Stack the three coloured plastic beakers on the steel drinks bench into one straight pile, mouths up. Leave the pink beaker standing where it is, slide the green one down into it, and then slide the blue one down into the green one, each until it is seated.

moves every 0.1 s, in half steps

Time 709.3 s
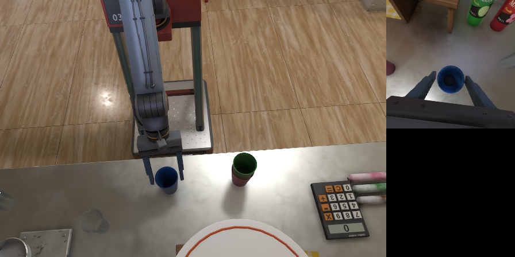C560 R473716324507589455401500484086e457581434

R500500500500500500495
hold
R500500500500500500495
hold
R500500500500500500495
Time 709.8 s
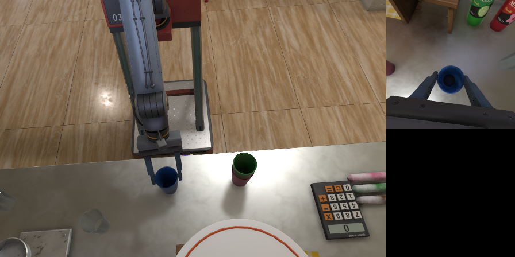C560 R473716324507589455401500484073e457581434

hold
R500500500500500500495
hold
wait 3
R513472501500496500500
R525442503500492500500
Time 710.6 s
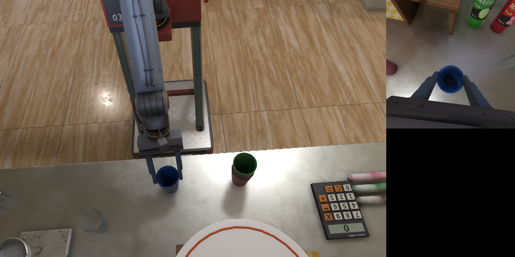C560 R475712324508589456402500483072e457580435

R535420505500490500500
R536412506500490500500
R541406505500490500500
R544406504500490500500
R549414506500488500500
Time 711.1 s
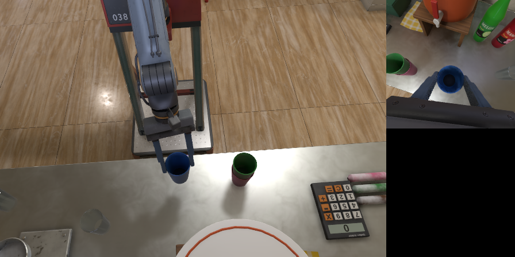C560 R485688325512589456404499474072e458573446

R557416507500488500500
R570428508500488500500
R582442510500488500500
R590460511501488498500
R596474511501488498500
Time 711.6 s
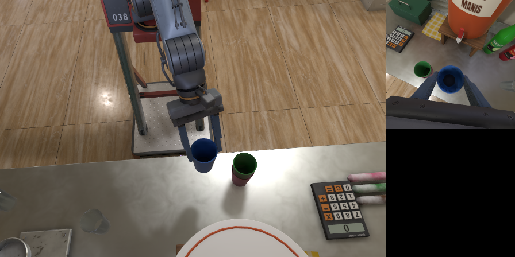C560 R506672328516589458407499463072e462571452

R601490511500488500500
R603496512500488500500
R601502511499488497500
R594506511499490497500
R570516508500492500500
